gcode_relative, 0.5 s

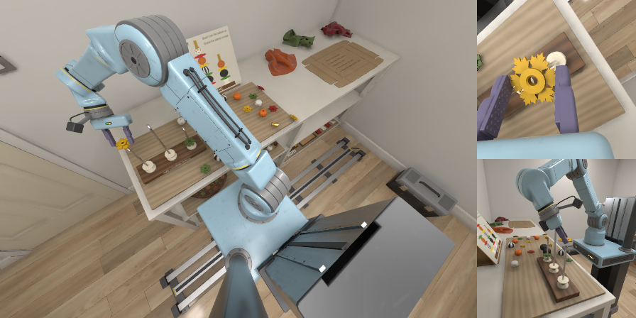R 485 316 244, -50 23 -84, 42 91 0, 47. Camera -8 147 702, 37 -27 -89, -58 -81 0

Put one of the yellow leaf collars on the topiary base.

G91 G1 X-2.3 Y3.6 Z-14.4 A0.0 B0.0 C0.0 S39.4
